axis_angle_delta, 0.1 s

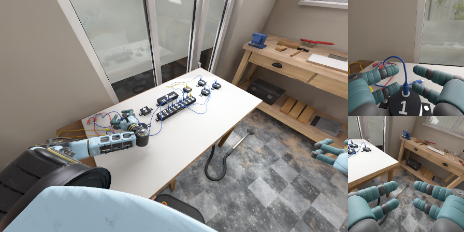R 490 -395 234, 93 0 -36, 11 -96 28, 25, tips 19 -21 109, 19 21 109, -19 21 109, -19 -21 109. L 401 480 90, 37 93 -5, 93 -37 0, 22, tips 19 19 109, 19 -19 109, -19 -19 109, -19 19 109. Base. Head 22 50. Camera 120 26 591, 60 25 -76, 38 -92 0

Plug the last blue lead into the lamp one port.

right position: 0.0 0.0 0.0; rotation: -0.52 0.85 0.04 0.1; thumb: 0.0 0.0 0.0; index: 0.0 0.0 0.0; middle: 0.0 0.0 0.0; ring: 0.0 0.0 0.0
left position: -1.0 -2.3 0.5; rotation: 0.48 0.14 0.87 0.1; gripper: 2.5; thumb: 0.0 0.2 0.0; index: 0.0 -0.2 0.0; middle: 0.0 -0.2 0.0; ring: 0.0 0.3 0.0
base: 0.0 0.0 0.0
